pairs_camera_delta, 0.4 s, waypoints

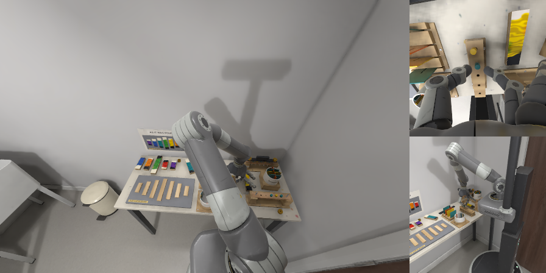R 197 289 914, 1 74 67, 98 13 -15, 26, tips 0 -25 176, 30 125 157, 0 24 178, -30 125 157. Base. Camera 923, 0 -74 -67

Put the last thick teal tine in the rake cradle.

position x=+0 y=+11 z=+10 rotation rx=+0.3 ry=+0.1 rz=+0.1 thumb thumb_x=+0 thumb_y=+0 thumb_z=+0 index index_x=+0 index_y=+1 index_z=+0 middle middle_x=+0 middle_y=-1 middle_z=+0 ring ring_x=+0 ring_y=+0 ring_z=+0 | base forward=+0 left=+0 turn_left=+0.0
